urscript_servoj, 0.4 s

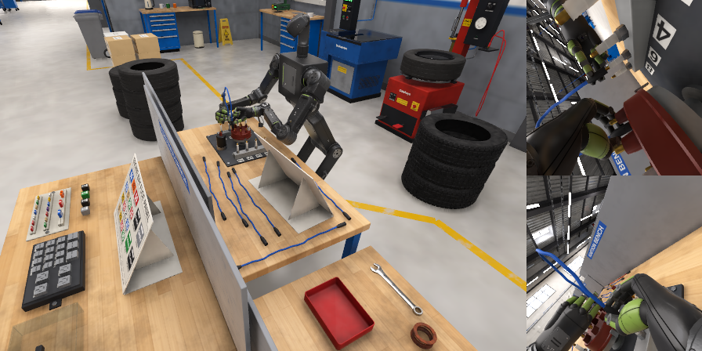R joints 13 31 -19 84 130 -57 -7, 452 -111 957, -29 95 4, 95 29 7, 9, tips 15 33 125, 24 57 125, 5 58 126, -10 43 56, -22 42 51. L joints 41 14 -86 113 -45 -93 -6, 460 13 980, 80 60 -8, -60 80 -1, 7, tips 13 -36 124, 28 -59 125, 6 -58 125, -10 -43 56, -22 -42 51. Torso joints 457. Base. Camera 902 1472 1708, -32 -74 -59, -92 40 0
servoj([0.2356, 0.5480, -0.3327, 1.4666, 2.2688, -1.0033, -0.1177]) # right
rq_move(230) # right
set_thumb([0.015, 0.033, 0.125]) # right
set_index([0.024, 0.057, 0.125]) # right
set_middle([0.005, 0.058, 0.126]) # right
set_ring([-0.010, 0.043, 0.056]) # right
set_little([-0.022, 0.042, 0.051]) # right
servoj([0.7070, 0.2385, -1.4992, 1.9661, -0.7832, -1.6292, -0.1005]) # left
rq_move(237) # left
set_thumb([0.013, -0.036, 0.124]) # left
set_index([0.028, -0.059, 0.125]) # left
set_middle([0.006, -0.058, 0.125]) # left
set_ring([-0.010, -0.043, 0.056]) # left
set_little([-0.022, -0.042, 0.051]) # left
set_torso([0.457])
set_base([0.000, 0.000, 0.0000])

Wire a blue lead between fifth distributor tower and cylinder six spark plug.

servoj([0.2367, 0.5486, -0.3351, 1.4650, 2.2648, -1.0019, -0.1172]) # right
rq_move(255) # right
set_thumb([0.017, 0.064, 0.111]) # right
set_index([0.021, 0.043, 0.119]) # right
set_middle([0.005, 0.042, 0.118]) # right
set_little([-0.022, 0.042, 0.050]) # right
servoj([0.7032, 0.2418, -1.4992, 1.9616, -0.7671, -1.6329, -0.1051]) # left
rq_move(255) # left
set_thumb([0.019, -0.066, 0.109]) # left
set_index([0.021, -0.044, 0.119]) # left
set_middle([0.005, -0.044, 0.117]) # left
set_ring([-0.010, -0.043, 0.057]) # left
set_little([-0.021, -0.041, 0.052]) # left
set_base([0.000, 0.000, 0.0005])
